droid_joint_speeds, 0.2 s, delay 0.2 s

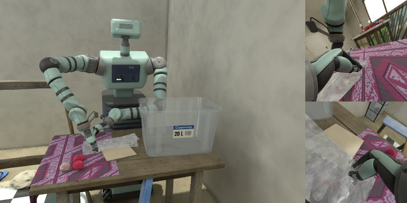R joints 99 64 -121 98 85 -17 63, 530 -210 617, -35 26 -90, 93 20 -30, 6, tips 13 26 104, 13 53 105, 5 37 63. L joints 55 5 -73 83 -8 -47 98, 430 -235 624, 15 -54 -83, -78 45 -44, 0, tips 10 -40 104, 18 -38 104, 2 -41 106. Torso joints 107. Camera 1529 -192 1109, -93 26 -24, 26 97 2

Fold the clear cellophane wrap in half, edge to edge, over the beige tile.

[0.14, 0.20, -0.03, 0.10, 0.61, -0.10, -0.57, 0.85, 0.000, 0.000, 0.000, 0.000, 0.000, 0.000, 0.000, 0.000, 0.000, -0.02, 0.00, 0.00, 0.01, -0.02, -0.01, 0.00, 1.00, 0.000, 0.000, 0.000, 0.000, 0.000, 0.000, 0.000, 0.000, 0.000, 0.000]
